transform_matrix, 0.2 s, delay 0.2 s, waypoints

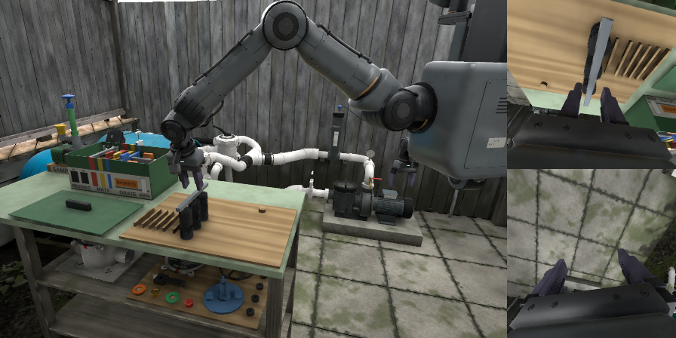R 582 -279 782, 0 0 -100, 0 100 0, 94. L 225 746 1001, 31 -16 -94, 46 89 0, 36. Base. Camera -662 746 1373, 92 -20 -35, -20 -98 2
right matrix: -1.000 0.000 0.000 0.582 0.000 1.000 0.000 -0.279 0.000 0.000 -1.000 0.782; gripper: 0.094
left matrix: -0.836 0.455 0.306 0.225 0.427 0.890 -0.157 0.746 -0.344 0.000 -0.939 1.001; gripper: 0.036
base: 0.000 0.000 0.000

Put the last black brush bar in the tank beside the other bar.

right matrix: -1.000 0.000 0.000 0.582 0.000 1.000 0.000 -0.279 0.000 0.000 -1.000 0.783
left matrix: -0.832 0.463 0.305 0.225 0.435 0.887 -0.158 0.746 -0.343 0.001 -0.939 0.981; gripper: 0.008
